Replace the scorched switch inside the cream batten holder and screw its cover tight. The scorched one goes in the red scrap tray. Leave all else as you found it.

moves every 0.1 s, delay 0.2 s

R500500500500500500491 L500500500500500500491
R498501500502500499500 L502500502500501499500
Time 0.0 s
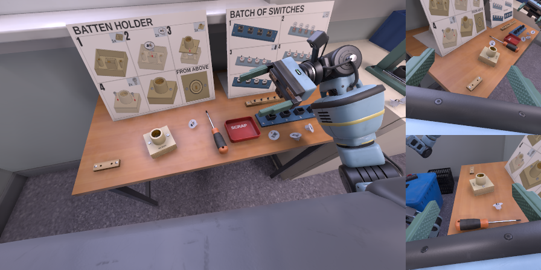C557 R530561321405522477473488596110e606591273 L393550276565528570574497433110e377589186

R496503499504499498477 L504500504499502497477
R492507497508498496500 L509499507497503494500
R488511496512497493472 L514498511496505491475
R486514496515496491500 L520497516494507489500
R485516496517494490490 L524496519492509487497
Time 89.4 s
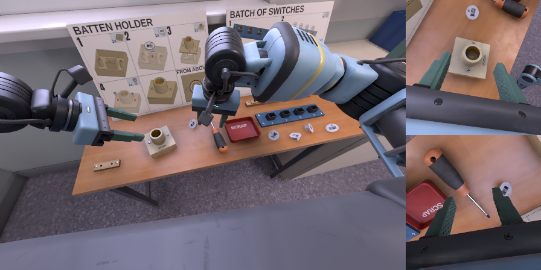C557 R504587317492599514404489524056e584546304 L455578306558574533549500413065e363532240

R481497491504536515505
R481497491504536516500
R481497491503536517505
R481496491502535518500
R481497491501534519506
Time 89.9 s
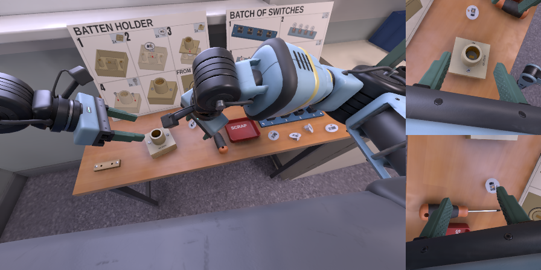C557 R494586312482593532446463576072e577552305 L455578306558574533549500413065e363532240

R481497491500533521500
R482496491500532522505e483516498
R482496491499532523500e484506500
R482497490499531524505e484496502
R481496490498530525500e483490503
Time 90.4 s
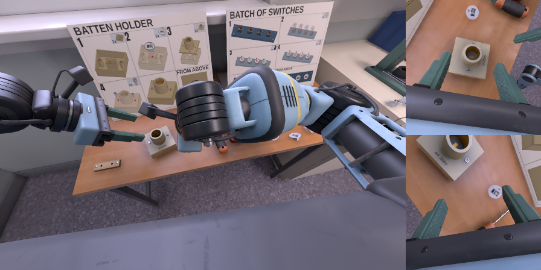C557 R484584307472583548516455588083e568559304 L455578306558574533549500413065e363532240

R481496490497529526505e483484504
R482497491496527527500e482480503
R483499492496525526500e482480503
R485506495497520522500e484488501
R488513499498514516500e488498499
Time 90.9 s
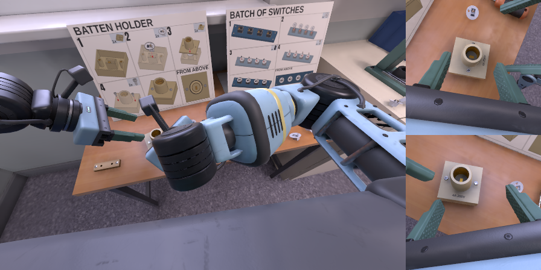C557 R473582302464570562575482563093e558550306 L455578306558574533549500413065e363532240

R492515502498507509500e494504499
R496514503499502503503
R499508502
hold
hold
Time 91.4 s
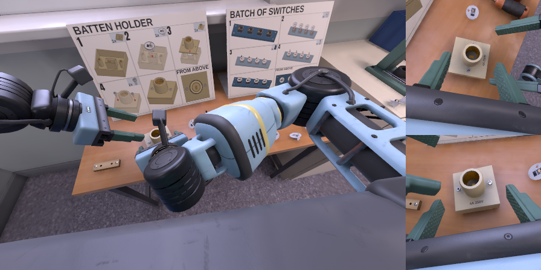C557 R469588302462564567587500549096e555551305 L455578306558574533549500413065e363532240

hold
hold
R500505500 L503506502
R499511500500501500500 L507513504
R499519500 L512524507
R499524500500502500500 L516532509
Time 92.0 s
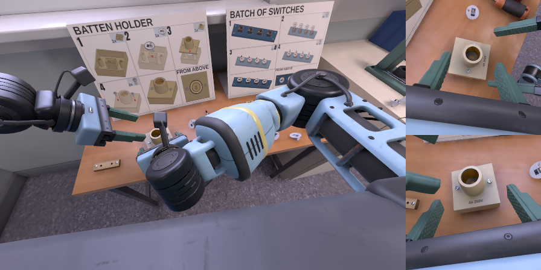C557 R469591303462564567587500549096e555553305 L456581307558574533549500413065e364532242

R499525499 L517533508
R499522499 L514527507e510508518
R500516500 L509519505
R500509500 L505511503
R500504500
